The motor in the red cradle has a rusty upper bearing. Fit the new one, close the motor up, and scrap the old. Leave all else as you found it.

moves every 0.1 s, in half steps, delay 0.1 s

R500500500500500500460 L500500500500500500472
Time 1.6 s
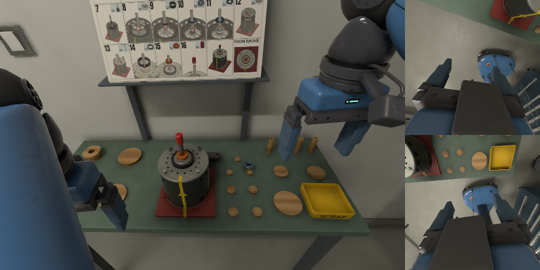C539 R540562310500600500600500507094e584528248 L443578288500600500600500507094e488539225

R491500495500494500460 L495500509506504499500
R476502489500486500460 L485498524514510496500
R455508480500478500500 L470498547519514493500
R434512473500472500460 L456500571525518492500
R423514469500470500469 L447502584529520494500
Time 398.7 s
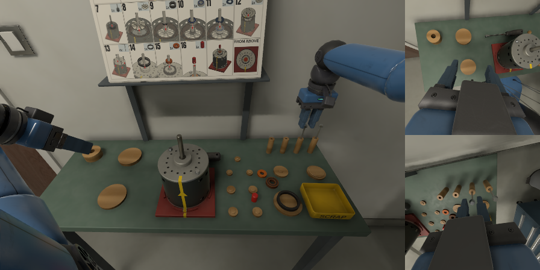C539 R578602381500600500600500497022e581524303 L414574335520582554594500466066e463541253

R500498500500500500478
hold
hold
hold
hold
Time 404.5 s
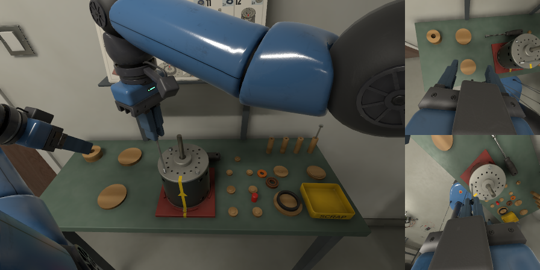C539 R464566331500600500557499582009e529515285 L414574335520582554594500466066e463541253

R500506500
hold
hold
R502518500
R500538500
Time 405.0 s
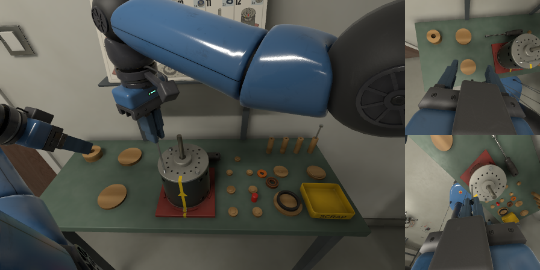C539 R464568331500600500557499582009e529515285 L414574335520582554594500466066e463541253

R500550500
R500554500
R500558498
R500558498
R500556500
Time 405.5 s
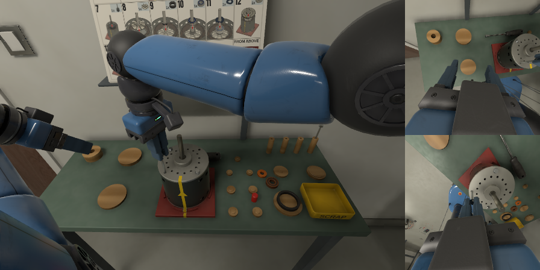C539 R464583331501600500557499582009e529515285 L414574335520582554594500466066e463541253

R500550500
R500538500
R500526500
R500516500
R500512500
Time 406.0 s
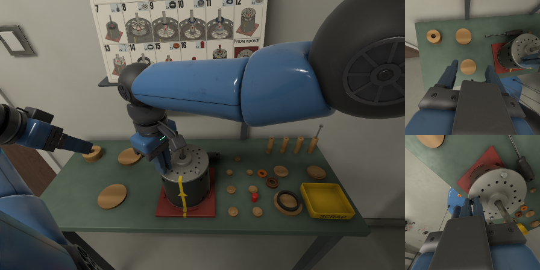C539 R464594331500600500557499582009e527512287 L414574335520582554594500466066e463541253

hold
hold
hold
R500504502500546500500
R500504502502594500500
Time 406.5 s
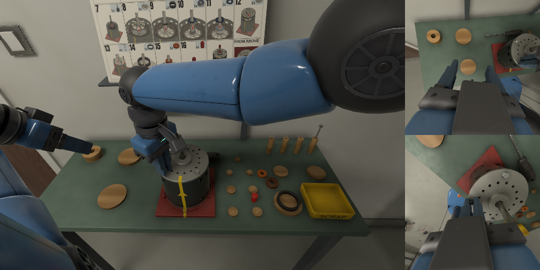C539 R464595331500600500561500579009e526511287 L414574335520582554594500466066e463541253

R500504502502608500500
R500504502500608502500
R502504502500610502500
R502504502502610500500
R502504502502612500500
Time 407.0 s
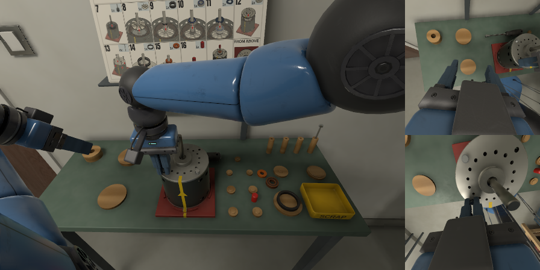C539 R464595331500600500599500489009e526511287 L414574335520582554594500466066e463541253

R502504502502612502500
R502504502500610502500
R502504502500610500500
R502504502500610500500
R502504502500610500500
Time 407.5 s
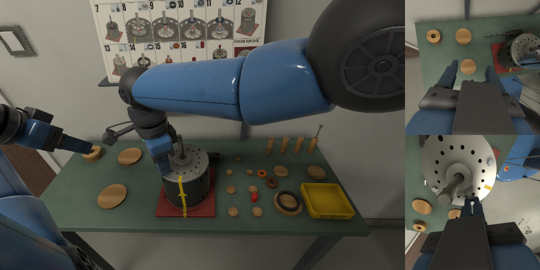C539 R464595331500600500540500408009e526511287 L414574335520582554594500466066e463541253

R502504502502610500500
R502504502502602500514
R502504500500564500509
hold
R502504500500504500500
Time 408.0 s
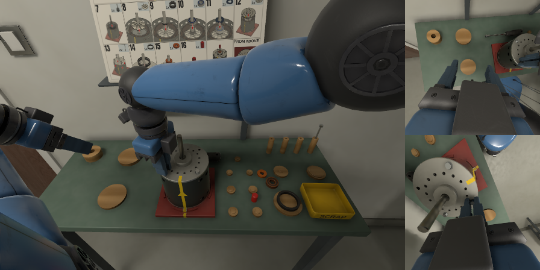C539 R464595331500600500462500408017e526510288 L414574335520582554594500466066e463541253

hold
R500496500
R502496498500492500500
R502498498500452500500
R500498498500410500500
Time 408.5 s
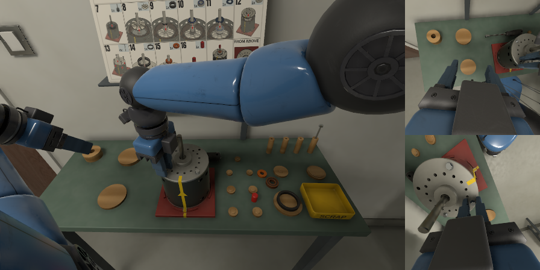C539 R464595331500600500469500405018e526511287 L414574335520582554594500466066e463541253

R500500500498390500500
R500500500498386500500
R500498500500386500500
R500500500500388500500
R502500498500388500500
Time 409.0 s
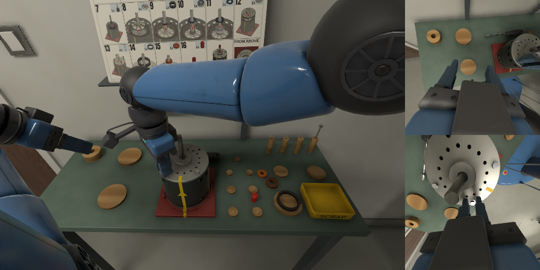C539 R464595331500600500558500419018e526511287 L414574335520582554594500466066e463541253

R502498500500386500500
R500500500500386500500
R500500500500388500500
R500500500500388500500
R500500500500386500500
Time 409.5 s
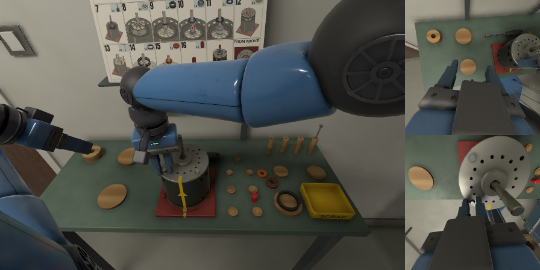C539 R464595331500600500597500524018e527511287 L414574335520582554594500466066e463541253

R500498500500386500500
R502498500500388500500
R500500500500388500500
R500500498500388500500
R500498498500386500500
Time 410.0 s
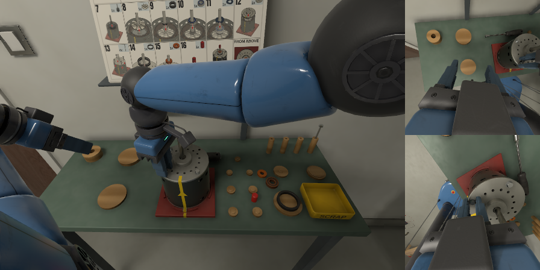C539 R464595331500600500523500597018e527511287 L414574335520582554594500466066e463541253

R500500500500386500500
R500500500500386500500
R502500500502386500500
R502500500502388500500
R500500500500388500500
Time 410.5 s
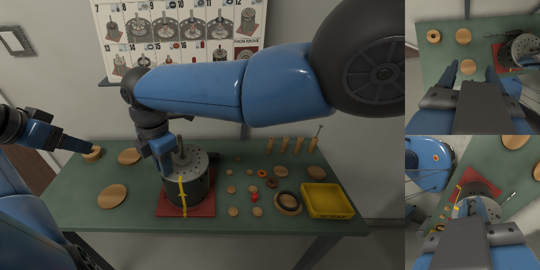C539 R464595331500600500431500573018e527512287 L414574335520582554594500466066e463541253

R498498500500386500500
R500498500500394500482
R500500500500436500500
R500500500500480500500
hold
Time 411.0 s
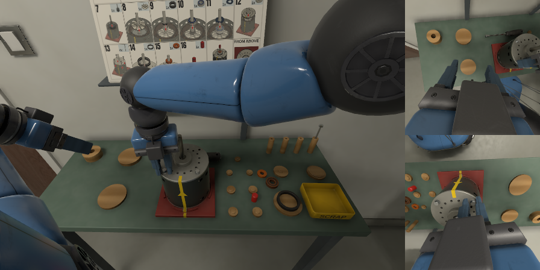C539 R464595331500600500401500489018e526511287 L414574335520582554594500466066e463541253

R502500498500500500500
hold
R502500500
hold
hold
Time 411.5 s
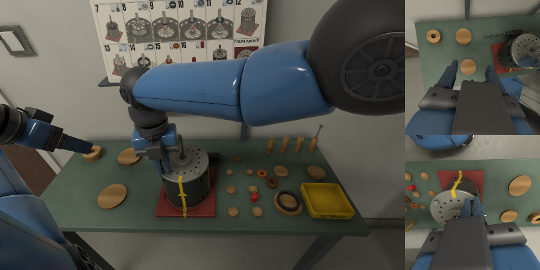C539 R464595331500600500401500488009e526511287 L414574335520582554594500466066e463541253

R502500500500548500500
R502500500500596500500
R502500498500612500500
R502500498500614500500
R502500500500614500500
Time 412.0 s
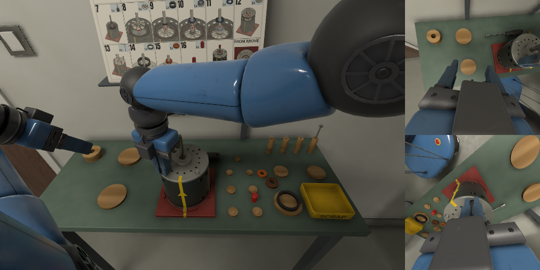C539 R464595331500600500416500554009e527512287 L414574335520582554594500466066e463541253

R502500500500612500500
R502500500500612500500
R502500500500614500500
R502500500500614500500
R502500498500614500500
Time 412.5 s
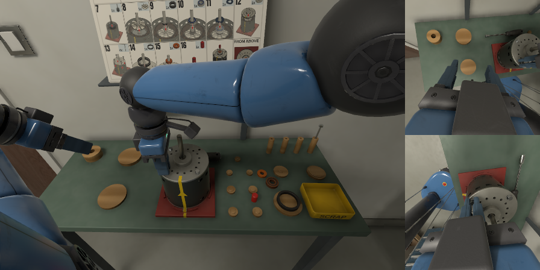C539 R464595331500600500509500600009e527511287 L414574335520582554594500466066e463541253

R502500498500614500500
R502500498500612500500
R502500498500612500500
R502500500500614500500
R502500500500614500500
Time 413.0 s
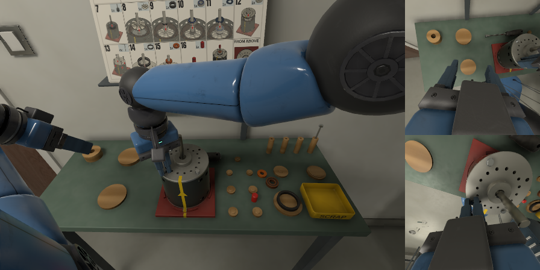C539 R464595331500600500592500538009e526511287 L414574335520582554594500466066e463541253

R502500500500614500500
R502500498500614502500
R502500498500612502500
R502500498500612500500
R502500498500612500500
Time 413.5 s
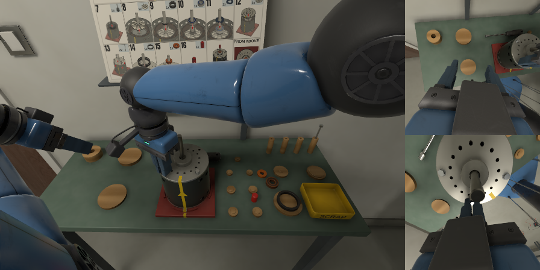C539 R464595331500600500577500436009e527512287 L414574335520582554594500466066e463541253

R502500498500612500500
R502500500500614500500
R502500500500614500500
R502500500500606500515
R502500498500564500509
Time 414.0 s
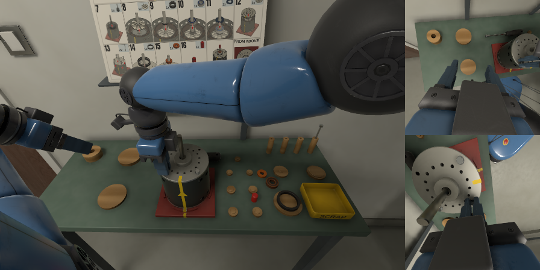C539 R464595331500600500479500402009e526511287 L414574335520582554594500466066e463541253

R502500498500522500500
hold
hold
hold
R500498500500490500500
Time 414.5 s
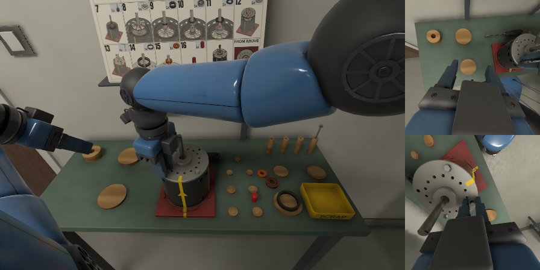C539 R464596331500600500461500408018e526511287 L414574335520582554594500466066e463541253

R498498502500450500500
R500500502500410500500
R500500500500392500500
R500500498500386500500
R500498500500386500500
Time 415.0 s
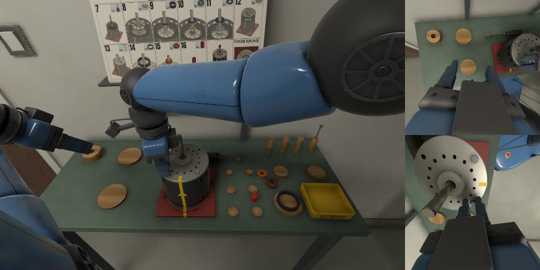C539 R464596331500600500529500404018e526511287 L414574335520582554594500466066e463541253

R500498500500388500500
R500500500500386500500
R500500500500386500500
R502500500500388500500
R502500500500388498500
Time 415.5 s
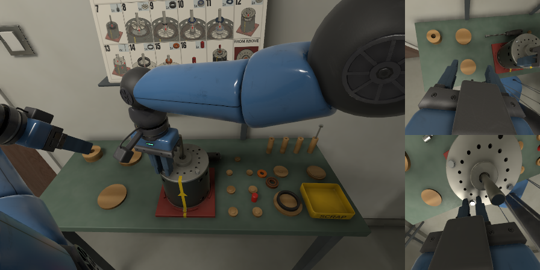C539 R464595331500600500598501482018e527511287 L414574335520582554594500466066e463541253

R500498500500386498500
R498498498500386500500
R500500498500388500500
R502500500500386500500
R502498500500386500500
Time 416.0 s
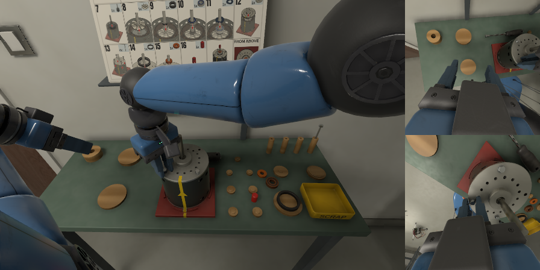C539 R464595331500600500562500578018e527511287 L414574335520582554594500466066e463541253

R500500500500386500500
R500500500500386500500
R500498500500388498500
R500500500500388498500
R500500500500386500500
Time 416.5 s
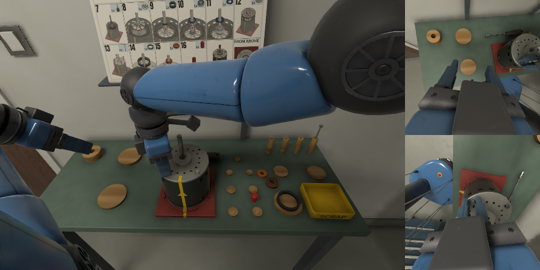C539 R464595331500600500459500591018e526511287 L414574335520582554594500466066e463541253

R500500500500386500500
R500498500500388500500
R500498500500388502500
R502500498500394500482
R500500500500434500500
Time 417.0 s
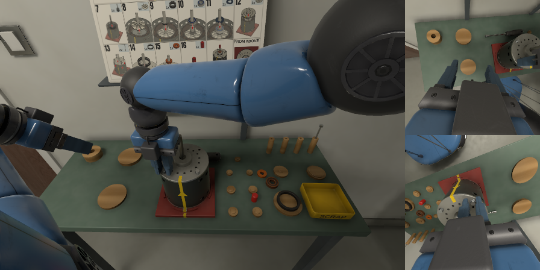C539 R464595331500600500400500507018e526511287 L414574335520582554594500466066e463541253

hold
R500500500
hold
hold
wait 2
R502500500500548500500
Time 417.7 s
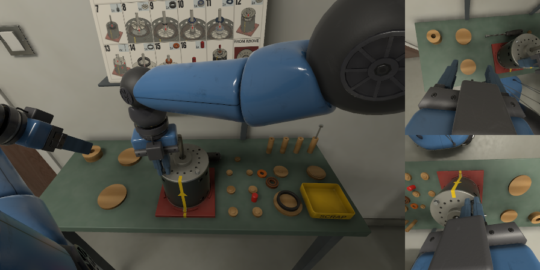C539 R464595331500600500401500488009e526511287 L414574335520582554594500466066e463541253

R502500500500596500500
R502500500500612500500
R502500500500614500500
R502500500500612500500
R502500500500612500500
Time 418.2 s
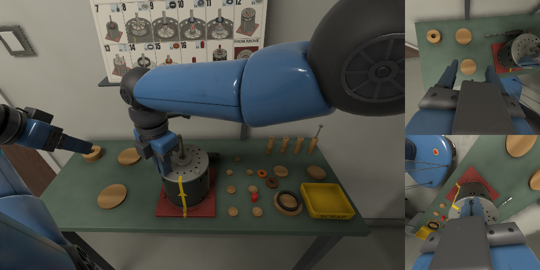C539 R464596331500600500429500571009e527511287 L414574335520582554594500466066e463541253

R502500500500614500500
R502500500500614500500
R502500500500614500500
R502500500500614500500
R502500498500612500500
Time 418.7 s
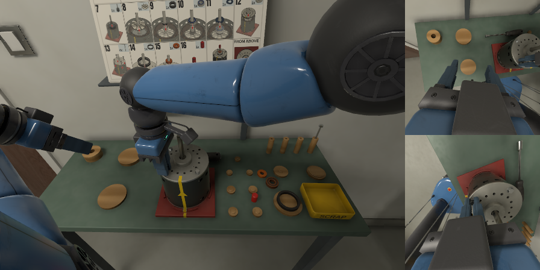C539 R464596331500600500520500598009e526511287 L414574335520582554594500466066e463541253

R502500498500612500500
R502500498500614500500
R502500498500614500500
R502500498500612500500
R502500500500612500500
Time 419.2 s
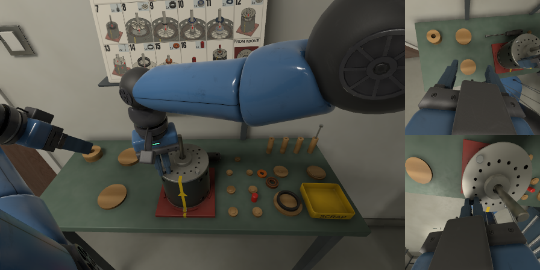C539 R464596331500600500598500517009e526511287 L414574335520582554594500466066e463541253

R502500500500614500500
R502500498500614500500
R502500498500614500500
R502500498500612500500
R502500498500614500500
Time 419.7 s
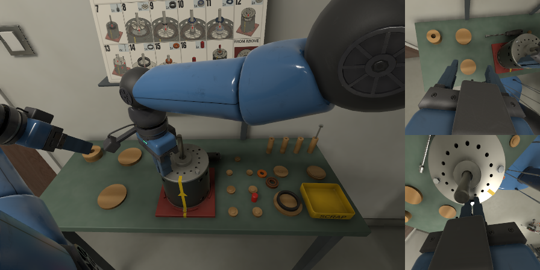C539 R464596331500600500569500428009e526511288 L414574335520582554594500466066e463541253

R502500498500614500500
R502500500500614500500
R502500500500604500515
R502500500502564500509
R502500500502522500500
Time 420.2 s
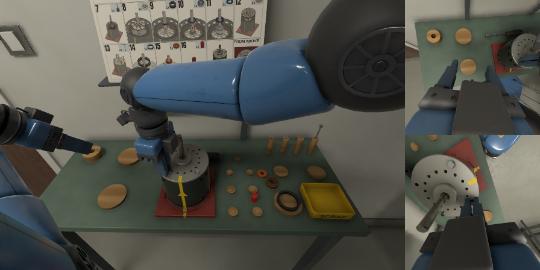C539 R464596331500600500465500406009e526511288 L414574335520582554594500466066e463541253

R502500498500504500500
hold
hold
R498498500500490500500
R498498500500450500500
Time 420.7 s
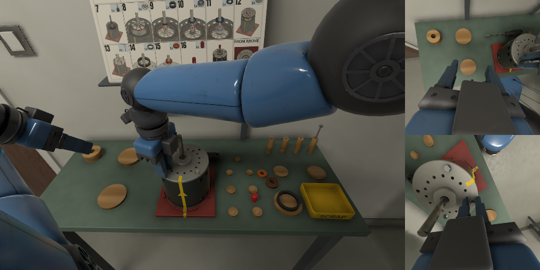C539 R464596331500600500462500408018e527511287 L414574335520582554594500466066e463541253

R500498500500408500500
R500500500500390500500
R500500500500388500500
R500498500500388500500
R502498500500386500500
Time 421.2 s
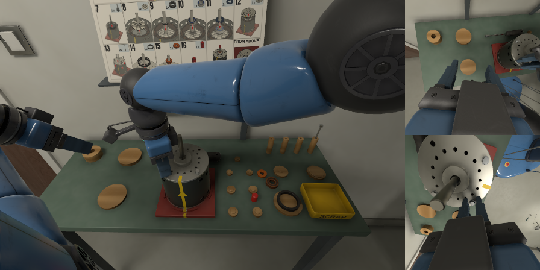C539 R464596331500600500539500408018e526511287 L414574335520582554594500466066e463541253

R502500500500386500500
R500500500500388500500
R500500500500386500500
R500500500500386500500
R500500500500386500500
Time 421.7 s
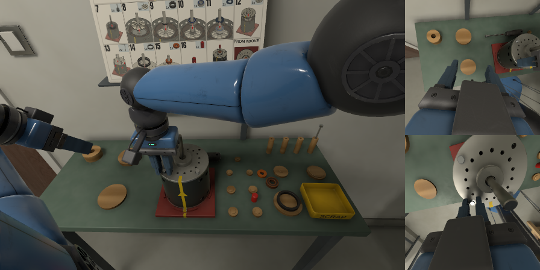C539 R464596331500600500600500492018e527511287 L414574335520582554594500466066e463541253

R500498500500388500500
R500498500500388498500
R502500500500386498500
R500500498500386500500
R500500498500386500500
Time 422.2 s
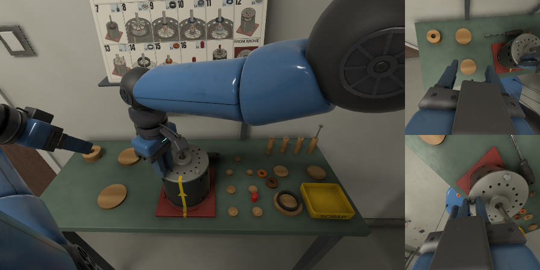C539 R464596331500600500543500590018e526511287 L414574335520582554594500466066e463541253

R500498500500388500500
R500498500500388500500
R500500500500386500500
R500500500500386500500
R500500500500386500500
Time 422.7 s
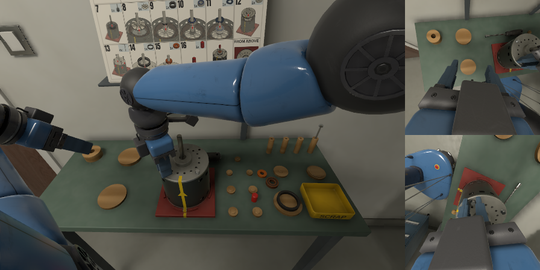C539 R464596331500600500440500580018e526511287 L414574335520582554594500466066e463541253

R502500500500386500500
R500500500500388500500
R500500500500396500482
R500498500500436500500
R502498500500478500500
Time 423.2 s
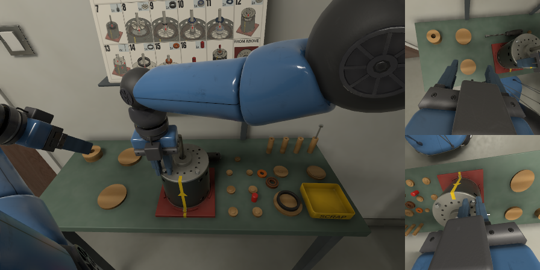C539 R464596331500600500400500492018e526511288 L414574335520582554594500466066e463541253

hold
R502500500
hold
hold
hold
R502500500500548500500
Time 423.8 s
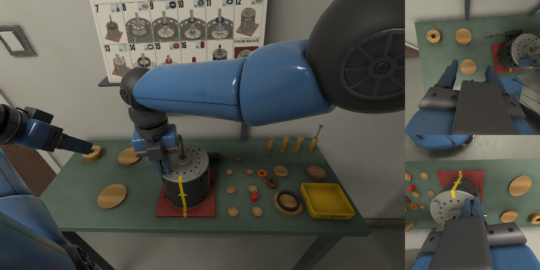C539 R464596331500600500401500488009e526511287 L414574335520582554594500466066e463541253

R502500500500596500500
R502500500500612500500
R502500500500614500500
R502500500500614500500
R502500500500614500500
